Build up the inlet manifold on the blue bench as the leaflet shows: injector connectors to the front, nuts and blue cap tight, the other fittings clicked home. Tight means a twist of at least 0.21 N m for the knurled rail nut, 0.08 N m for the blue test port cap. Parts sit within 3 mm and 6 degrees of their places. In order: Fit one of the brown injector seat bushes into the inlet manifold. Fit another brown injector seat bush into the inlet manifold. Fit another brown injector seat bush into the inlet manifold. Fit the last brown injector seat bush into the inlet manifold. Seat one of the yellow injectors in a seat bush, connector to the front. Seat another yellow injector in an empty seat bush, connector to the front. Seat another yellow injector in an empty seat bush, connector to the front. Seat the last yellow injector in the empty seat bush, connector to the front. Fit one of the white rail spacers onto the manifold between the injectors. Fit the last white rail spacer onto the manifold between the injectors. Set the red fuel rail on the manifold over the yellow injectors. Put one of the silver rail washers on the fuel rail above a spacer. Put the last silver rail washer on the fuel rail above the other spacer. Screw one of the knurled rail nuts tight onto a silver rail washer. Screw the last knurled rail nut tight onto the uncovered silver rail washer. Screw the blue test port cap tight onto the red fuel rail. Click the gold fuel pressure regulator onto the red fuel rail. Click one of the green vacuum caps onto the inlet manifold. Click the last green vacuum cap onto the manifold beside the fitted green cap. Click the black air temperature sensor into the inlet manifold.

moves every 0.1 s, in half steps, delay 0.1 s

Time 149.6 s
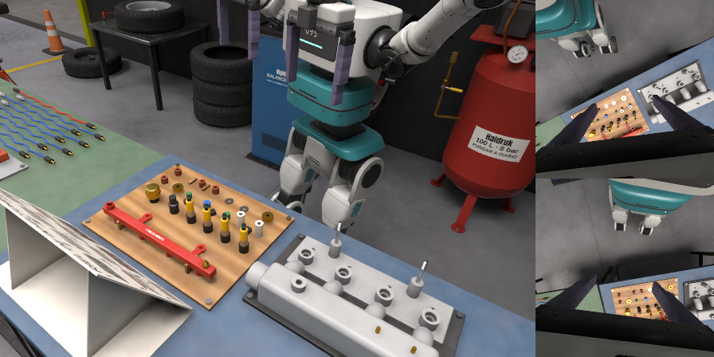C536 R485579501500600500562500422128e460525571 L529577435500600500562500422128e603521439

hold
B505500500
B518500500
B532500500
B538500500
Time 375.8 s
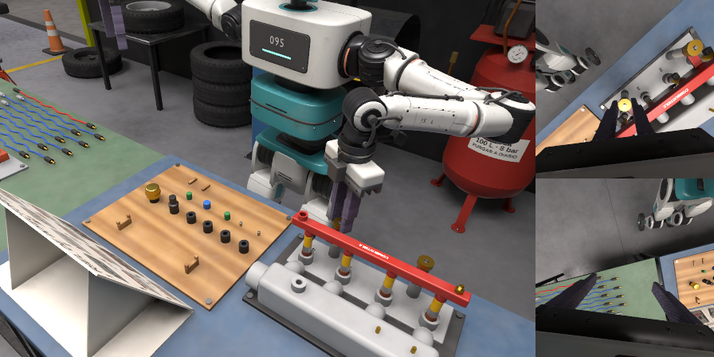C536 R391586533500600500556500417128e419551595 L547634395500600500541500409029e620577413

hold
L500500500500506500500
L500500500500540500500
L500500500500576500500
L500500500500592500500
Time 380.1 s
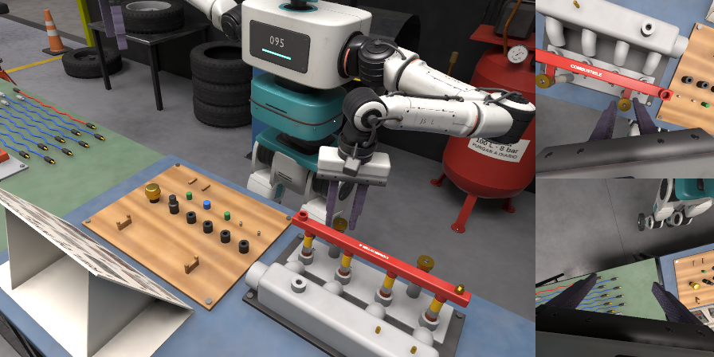C536 R391586533500600500556500417128e419551595 L547634396500600500400500494038e620577413

L500500500500398500500
L500500500500396500500
L500500500500396500500
L500500500500398500500
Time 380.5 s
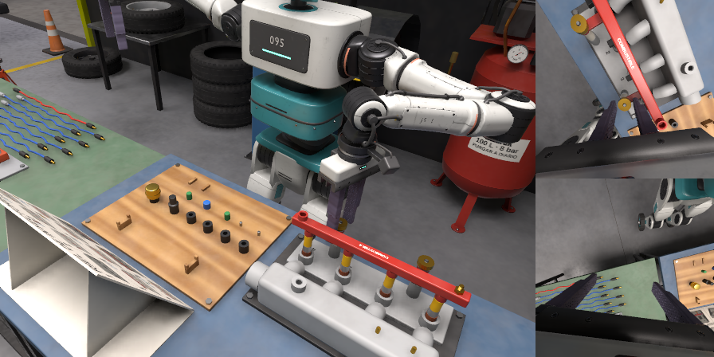C536 R391586533500600500556500417128e419551595 L547634396500600500442500419038e620576413

L500500500502398500500
L500500500502396500500
L500500500500396500500
L500500500500398500500
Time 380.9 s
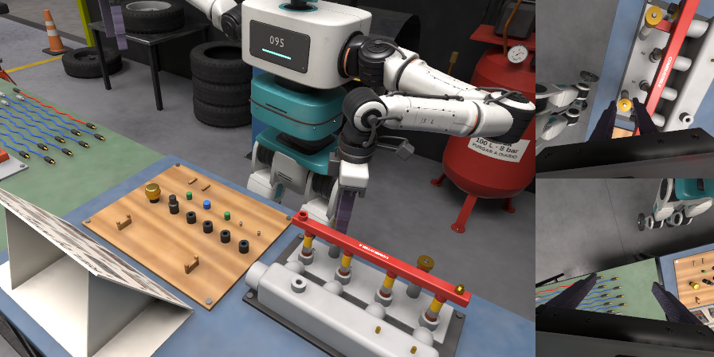C536 R391586533500600500556500417128e419551595 L547634396500600500507500400038e620577413

L500500500500398500500
L500500500500396500500
L500500500500396500500
L500500500500398500500
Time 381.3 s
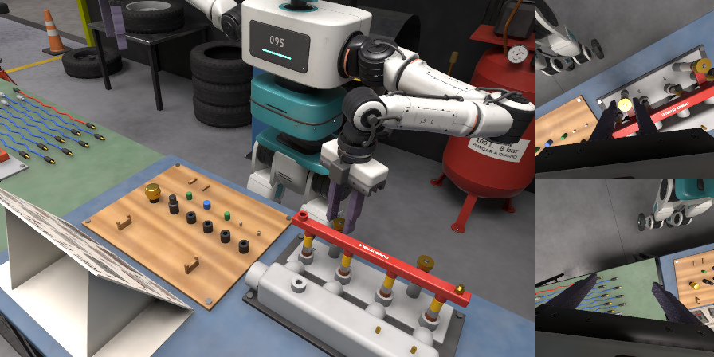C536 R391586533500600500556500417128e419551595 L547634396500600500581500442038e620577413

L500500500500398500500e500496498
L500500500502398500500
L500500500500396500500
L500500500500404500500
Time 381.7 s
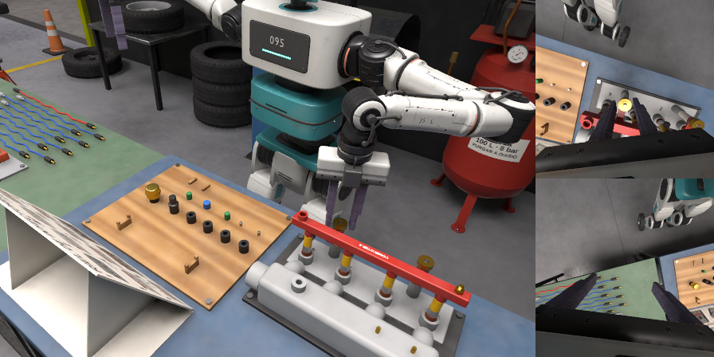C536 R391586533500600500556500417128e419551595 L547634395500600500600500506038e619577413

L500500500500442500500
L500500500500480500500
hold
L500500500500500500462
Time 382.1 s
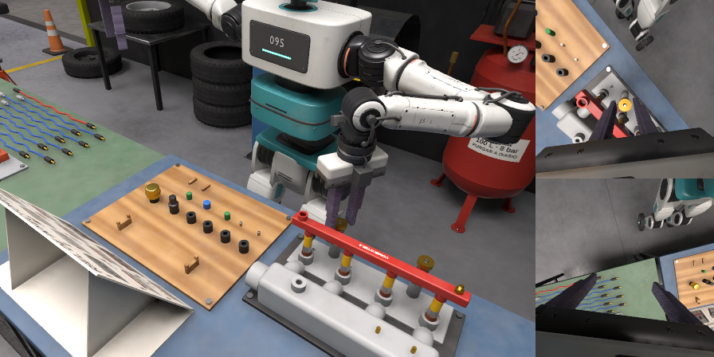C536 R391586533500600500556500417128e419551595 L547634396500600500591500542038e619577413

hold
hold
hold
hold
hold
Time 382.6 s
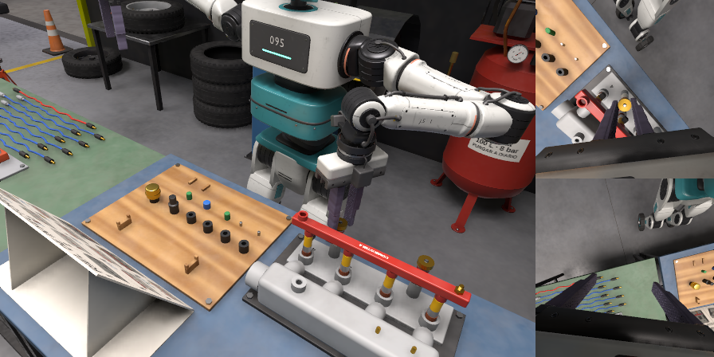C536 R391586533500600500556500417128e419551595 L547634396501600500591499542029e619577413

L500500500500508502500
L500500500500542502500
L500500500500582500500
L500500500500598500500
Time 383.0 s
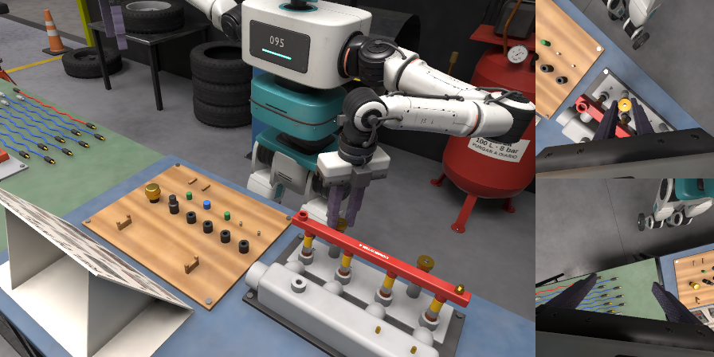C536 R391586533500600500556500417128e419551595 L547634396500600500599500512029e620577413

L500500500500600500500
L500500500500600500500
L500500500500602500500
L500500500500602500500
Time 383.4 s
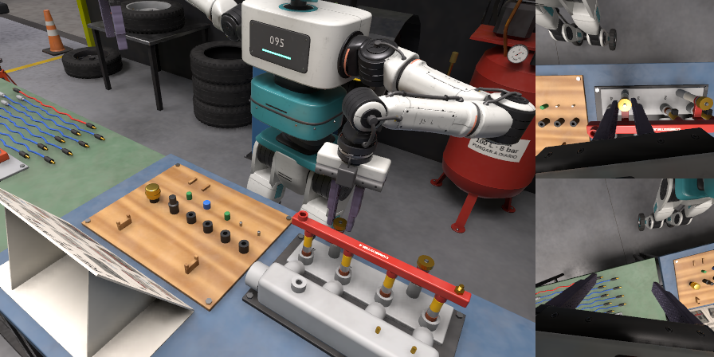C536 R391586533500600500556500417128e419551595 L547634396500600500574500433029e620577413

L500500500500602500500e504492499
L500500500500600500500
L498500500500602502500
L500500500500602500500
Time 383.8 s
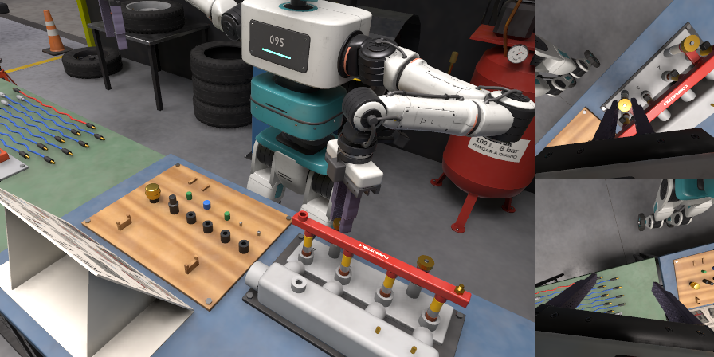C536 R391586533500600500556500417128e419551595 L547634396500600500507500400029e620576413

L500500500500602500500
L500500500500600500500
L500500500500600500500
L500500500500602500500
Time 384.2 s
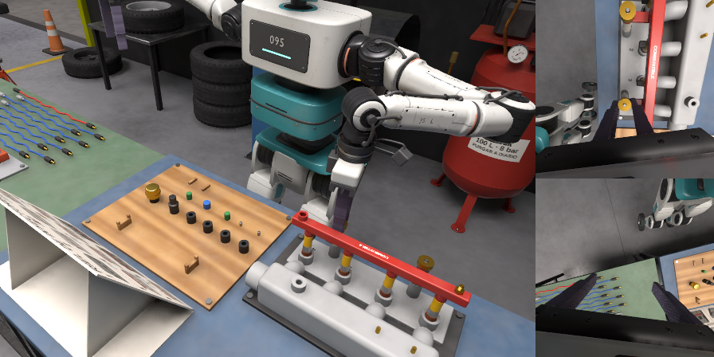C536 R391586533500600500556500417128e419551595 L547634396500600500444500417030e620576413

L500500500500602500500
L500500500500600500500
L500500500500602500500
L500500500500602500500
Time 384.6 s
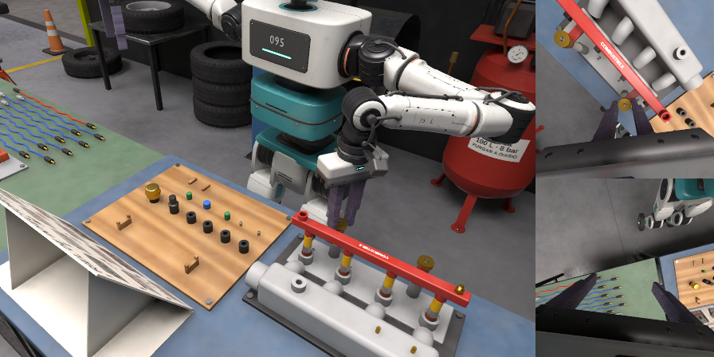C536 R391586533500600500556500417128e419551595 L547634396500600500401500488029e620577413

L500500500500602500500
L500500500500602500500
L500500500500594500500
L500500500500560500500
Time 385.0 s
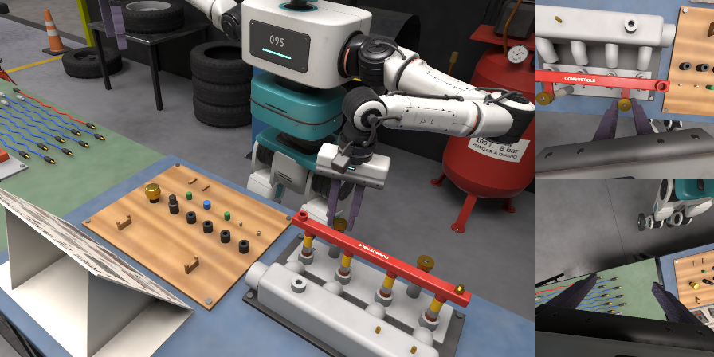C536 R391586533500600500556500417128e419551595 L547634396500600500416500554030e620577413

hold
hold
hold
L500500500500530500500
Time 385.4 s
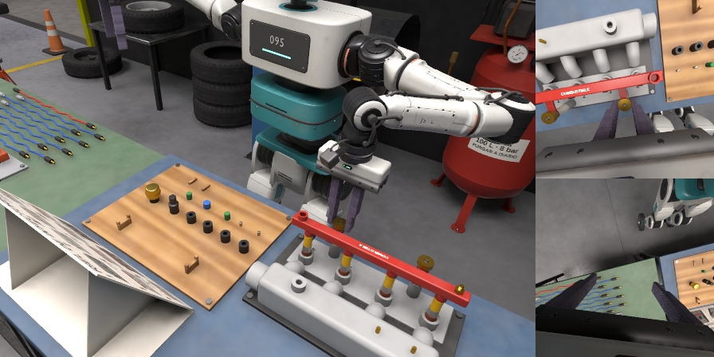C536 R391586533500600500556500417128e419551595 L547634396500600500418500558029e620577413

L500500500500558500500
L500500500500568500500
L500500500500564500500
L500500500502542500500
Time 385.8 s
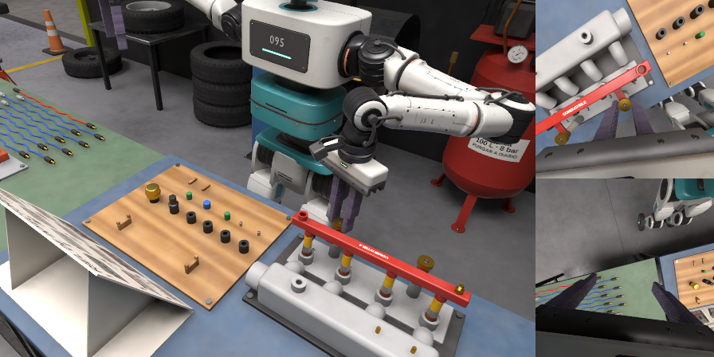C536 R391586533500600500556500417128e419551595 L547634396500600500455500589029e620577414

hold
hold
hold
L500500500498502500510
L500500500498502500509
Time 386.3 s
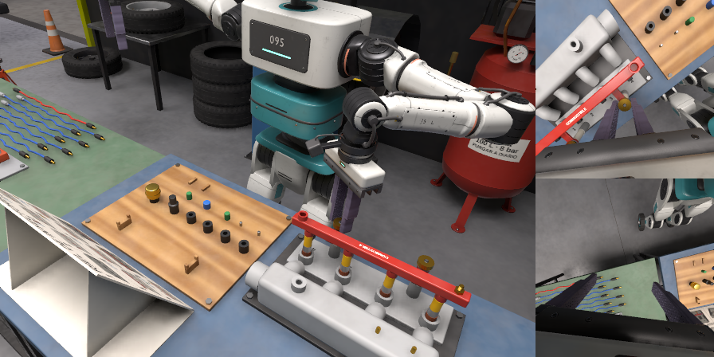C536 R391586533500600500556500417128e419551595 L547634396500600500458499591029e620577413

hold
hold
hold
hold
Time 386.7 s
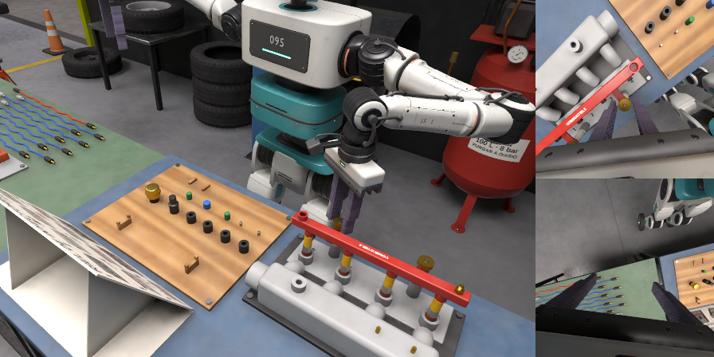C536 R391586533500600500556500417128e419551595 L547634396500600500458500591038e620577413

L500500500500476500500e500494498
L500500500500430500500
L500500500500400500500
L500500500502392500500
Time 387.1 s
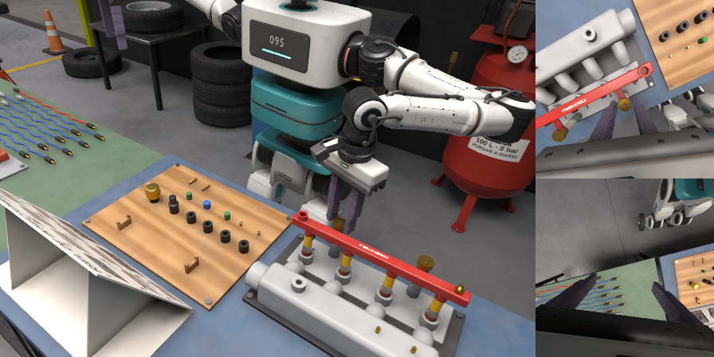C536 R391586533500600500556500417128e419551595 L547634396500600500423500564038e620576413

L500500500500390500500
L500500500500390500500
L500500500500390500500
L500500500500390500500
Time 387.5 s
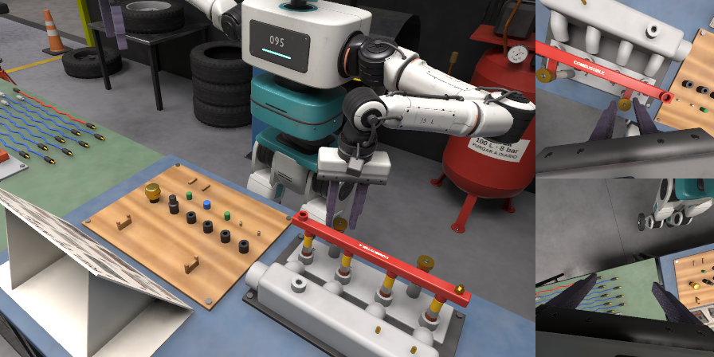C536 R391586533500600500556500417128e419551595 L547634396500600500403500475038e620577413

L500500500500392500500
L500500500500392500500
L500500500500390500500
L500500500500390500500
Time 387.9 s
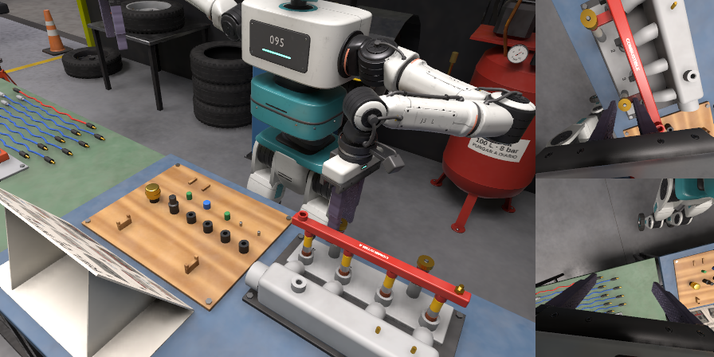C536 R391586533500600500556500417128e419551595 L547634396500600500453500412038e620577414

L500500500500390500500e497494496
L500500500502390500500
L500500500500390500500
L500500500500390500500
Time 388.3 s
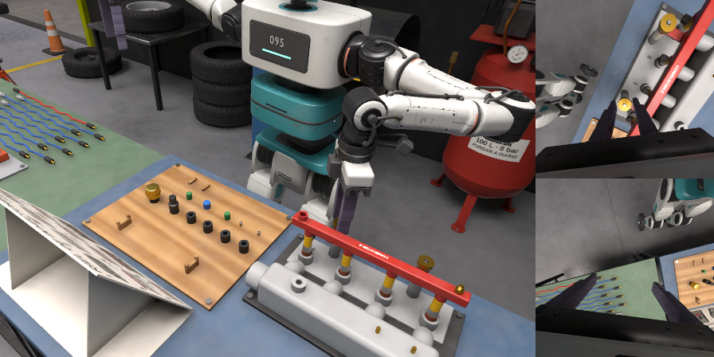C536 R391586533500600500556500417128e419551595 L547634396500600500534500406038e620576413

L500500500500392500500
L500500500502392500500
L500500500500390500500
L500500500500390500500
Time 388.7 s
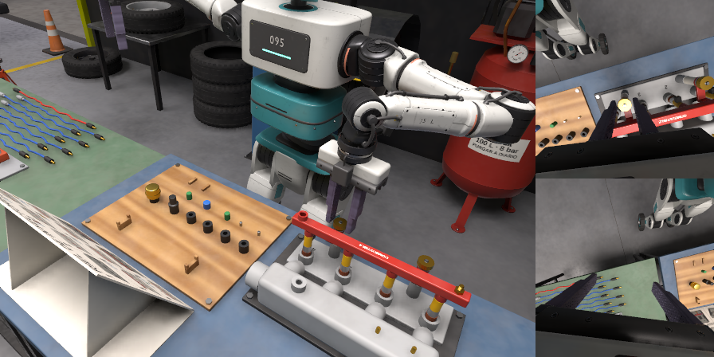C536 R391586533500600500556500417128e419551595 L547634396500600500592500462038e620577413

L500500500500390500500
L500500500500390500500
L500500500500390500500
L500500500500390500500
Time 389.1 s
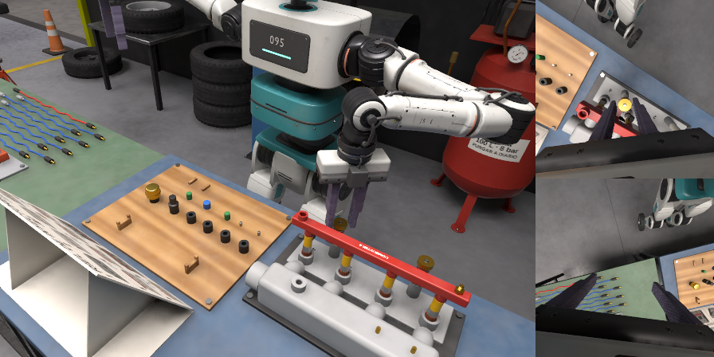C536 R391586533500600500556500417128e419551595 L547634395500600500590500543038e619577413

L500500500500392500500
L500500500500392500500e504492499
L500500500500416500500
L500500500500458502500
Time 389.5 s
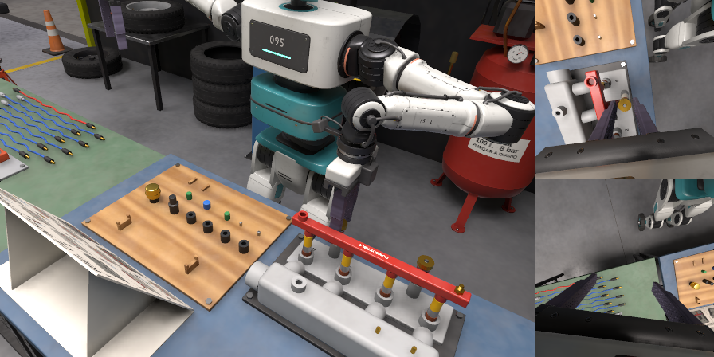C536 R391586533500600500556500417128e419551595 L547634395501600500545500589038e619576413

hold
hold
L500500500500502500462
hold
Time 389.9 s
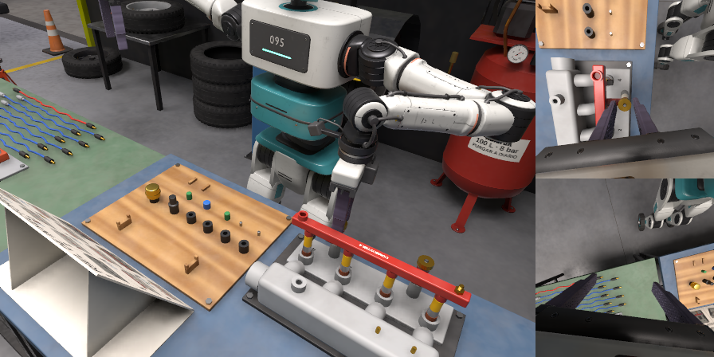C536 R391586533500600500556500417128e419551595 L547634396500600500541500591038e620576413

hold
hold
hold
hold
L500500500500524500500
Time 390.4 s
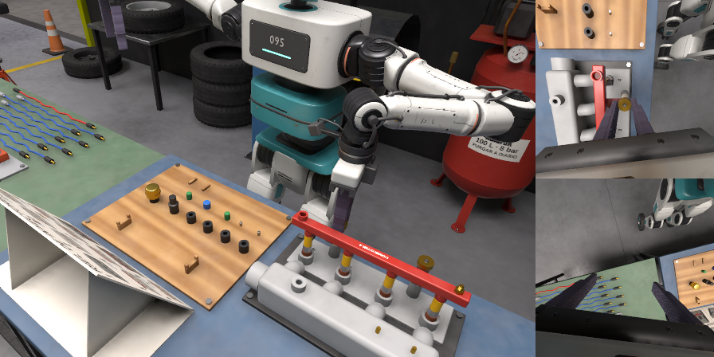C536 R391586533500600500556500417128e419551595 L547634395500600500541500591029e620576413

L500500500500568500500
L498500500500602500500
L498500500500610500500
L500500500498610500500
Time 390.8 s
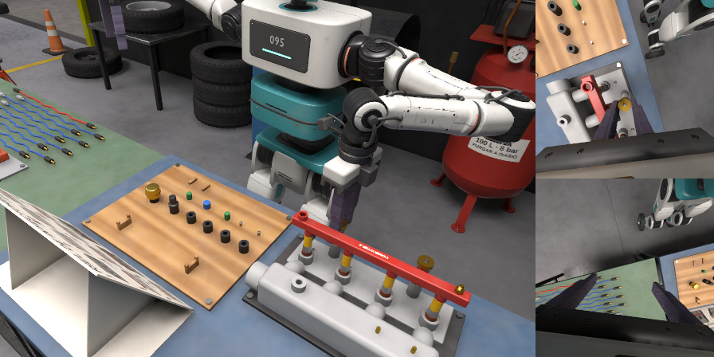C536 R391586533500600500556500417128e419551595 L547634396500600501583500556029e620576413

L500500500498610500500
L500500500500610500500
L500500498500612500500
L500500498500612500500
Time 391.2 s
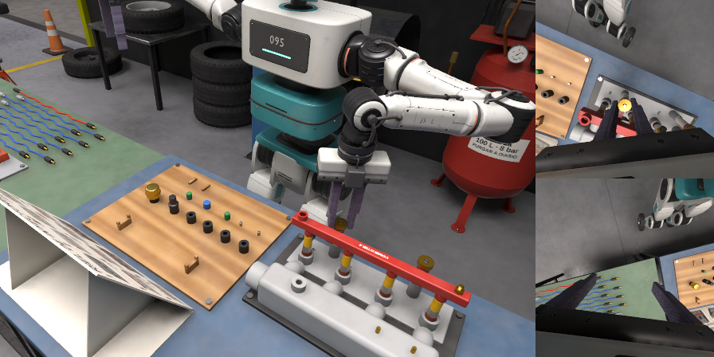C536 R391586533500600500556500417128e419551595 L547634396500600500597500477029e620577413

L500500500500612500500
L500500502500610500500
L500500500500610500500
L500500500500612500500
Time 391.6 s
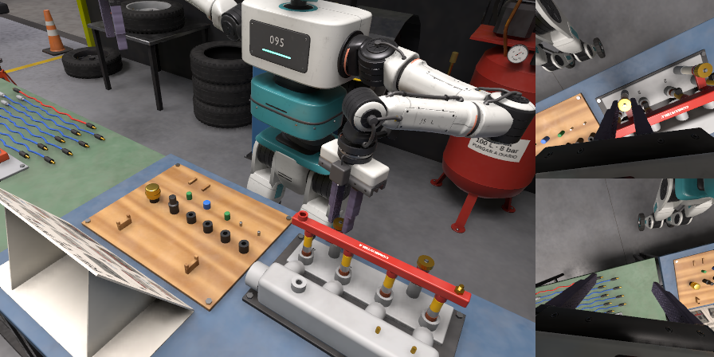C536 R391586533500600500556500417128e419551595 L547634395500600500549500413029e620577413

L500500500500612500500
L500500500500612500500
L500500500500610500500e504492499
L500500500500610500500
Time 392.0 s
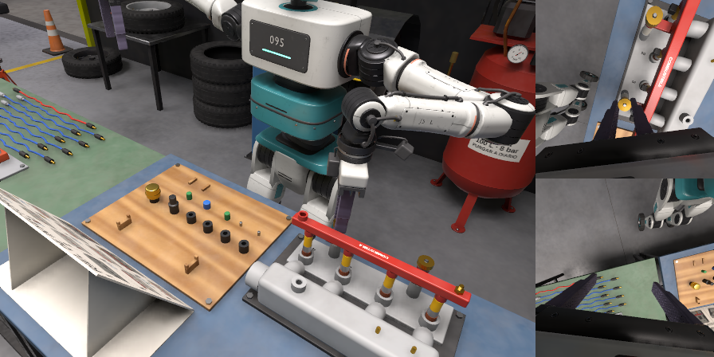C536 R391586533500600500556500417128e419551595 L547634396500600500458500409030e620576413

L500500500500612500500
L500500500500612500500
L500500500500610500500
L500500500502610500500
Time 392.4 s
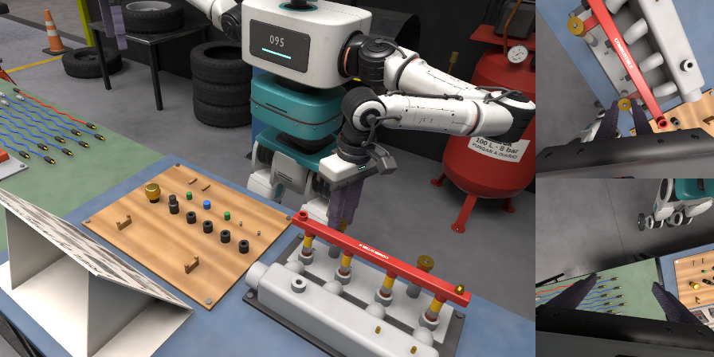C536 R391586533500600500556500417128e419551595 L547634396500600500405500470030e620576413

L500500500502612500500
L500500500500612500500
L500500500500610500500
L500500500500612500500
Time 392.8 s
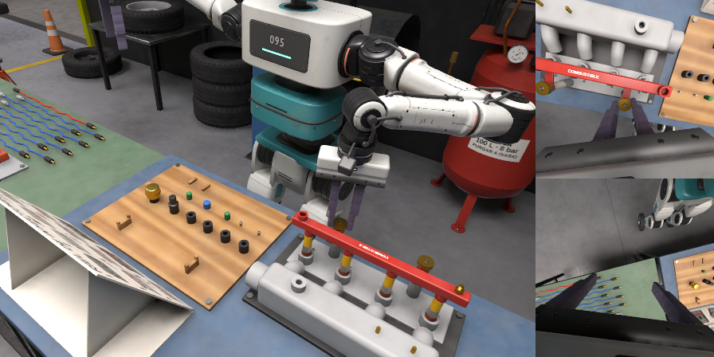C536 R391586533500600500556500417128e419551595 L547634396500600500409500542029e620577413

L500500500500612500500
L500500500500586500500
L500500500500542500500
hold
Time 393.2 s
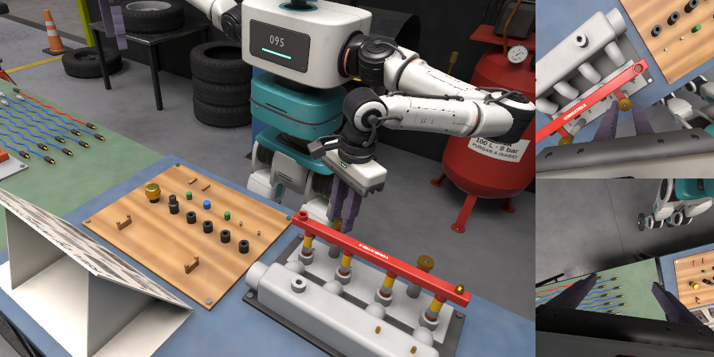C536 R391586533500600500556500417128e419551595 L547634396500600500457500590029e620577414

hold
L500500500500502500509
hold
hold
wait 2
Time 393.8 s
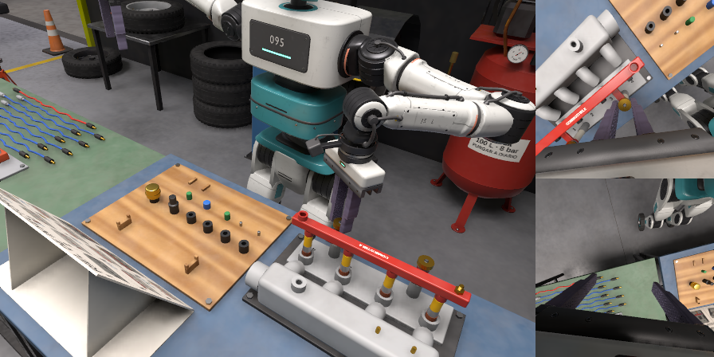C536 R391586533500600500556500417128e419551595 L547634396500600500458500591038e620577414

hold
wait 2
L500476500500498500500e493510495
L498452500500496500500
L487432507500484500500
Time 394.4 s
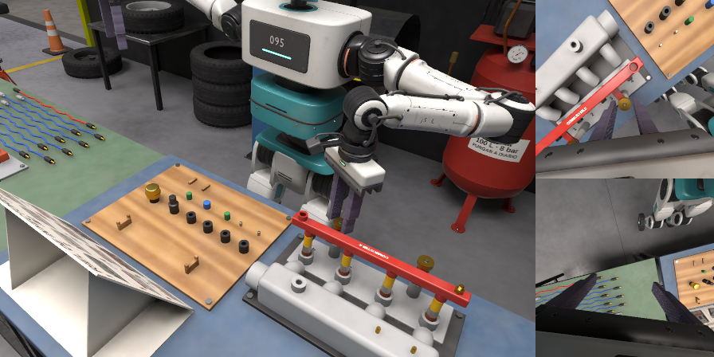C536 R391586533500600500556500417128e419552595 L547629396500600500457500590038e619578413

L472424516500472500496
L446450529502466498500
L420484540502464498500e416508453
L409510544500464500500e419494461
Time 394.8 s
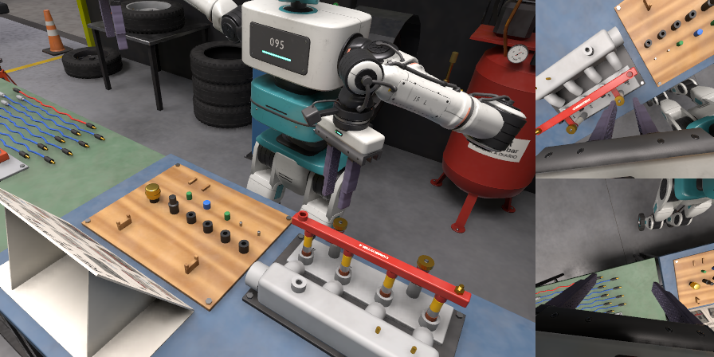C536 R391586533500600500556500417128e419552595 L539618400500600500439500579038e605579404

L407522546500464502500e421488469
L409526548500464502500e417484473
L409528546500464502500e415490480
L409528544500464502500e409502483
